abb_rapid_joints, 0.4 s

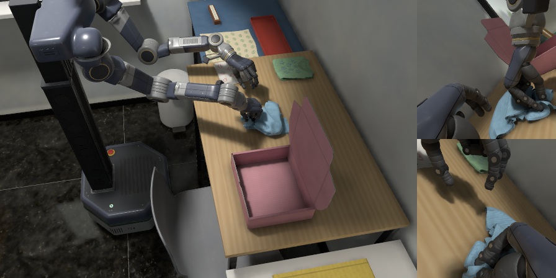R joints -16 45 49 71 -3 -79 -53, 620 -246 878, 2 1 -100, 93 37 2, 0, tips 14 37 125, 24 48 125, 6 52 125, -10 43 56, -22 42 51. L joints -25 43 16 54 55 -50 -70, 646 -122 942, 33 -52 -79, -42 67 -62, 52, tips 15 -13 124, 23 -80 126, 6 -81 126, -10 -40 66, -22 -39 60. Torso joints 601. Base. Camera 296 -1223 1996, 10 62 -78, 98 -17 -1
T_ROB_R: MoveAbsJ [-15.5,45.4,49.1,71.5,-3.2,-78.9,-52.8], vmax, fine, tool0;
T_ROB_R: g_MoveTo 0.0;
T_ROB_R: Set_thumb [13.7,36.8,124.8];
T_ROB_R: Set_index [24.4,48.3,125.0];
T_ROB_R: Set_middle [5.6,52.5,125.4];
T_ROB_R: Set_ring [-10.3,42.8,55.9];
T_ROB_R: Set_little [-21.9,41.6,50.6];
T_ROB_L: MoveAbsJ [-24.6,42.7,15.9,54.0,54.9,-50.1,-69.7], vmax, fine, tool0;
T_ROB_L: g_MoveTo 52.3;
T_ROB_L: Set_thumb [15.3,-13.1,124.3];
T_ROB_L: Set_index [23.4,-80.3,125.6];
T_ROB_L: Set_middle [6.0,-80.6,125.6];
T_ROB_L: Set_ring [-9.7,-39.8,66.3];
T_ROB_L: Set_little [-21.6,-38.6,59.7];
Set_torso [601.3];
Set_base [0.0,0.0,0.0];

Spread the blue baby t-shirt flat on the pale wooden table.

T_ROB_R: MoveAbsJ [-15.8,45.7,48.7,73.8,-3.5,-81.3,-52.2], vmax, fine, tool0;
T_ROB_R: Set_thumb [20.7,80.4,99.6];
T_ROB_R: Set_index [16.0,27.4,113.1];
T_ROB_R: Set_middle [4.6,31.7,112.2];
T_ROB_R: Set_ring [-10.4,43.2,55.9];
T_ROB_R: Set_little [-21.4,41.3,50.9];
T_ROB_L: MoveAbsJ [-24.6,42.6,15.9,54.2,54.9,-50.1,-69.7], vmax, fine, tool0;
T_ROB_L: g_MoveTo 51.9;
T_ROB_L: Set_thumb [15.4,-13.9,124.4];
T_ROB_L: Set_index [23.6,-79.7,125.7];
T_ROB_L: Set_ring [-9.7,-39.8,66.2];
T_ROB_L: Set_little [-21.3,-39.0,58.9];
Set_base [0.1,0.0,0.0];
